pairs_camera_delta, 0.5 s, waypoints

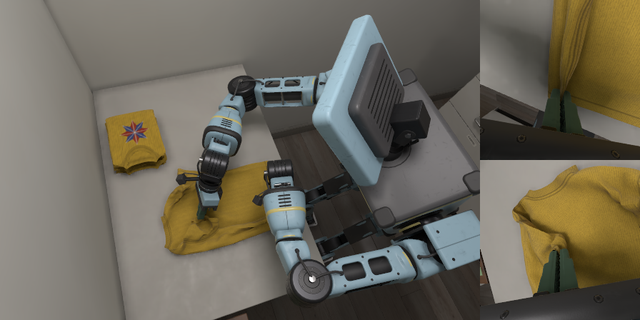R -126 175 1025, -26 79 56, -28 -62 74, 3. L 145 172 1063, 15 67 73, -27 -68 68, 3. Base. Camera 1053, 8 -45 -89

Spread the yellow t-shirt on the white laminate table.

R: position x=-4 y=+5 z=+24 rotation rx=-1.5 ry=+2.4 rz=+1.2 grip=-3 | L: position x=-2 y=+3 z=+11 rotation rx=-1.2 ry=+0.0 rz=-0.1 grip=-3 | base forward=+0 left=+0 turn_left=+0.0
